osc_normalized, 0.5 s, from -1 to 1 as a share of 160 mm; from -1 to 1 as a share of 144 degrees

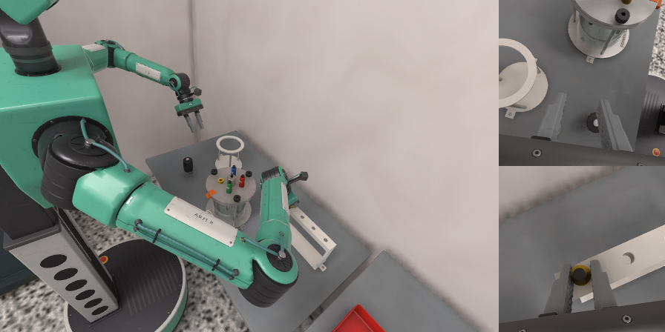R 681 -306 173, 58 -12 -81, -19 -98 1, 20. L 487 184 274, 12 -56 -82, -98 -21 -1, 36. Base. Camera 132 -666 895, 47 57 -67, 83 -54 12

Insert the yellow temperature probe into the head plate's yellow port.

[0.000, -0.007, 0.120, 0.000, 0.000, 0.000, 0.82, 0.000, 0.000, 0.000, 0.000, 0.000, 0.000, 0.34, 0.000, 0.000, 0.000]
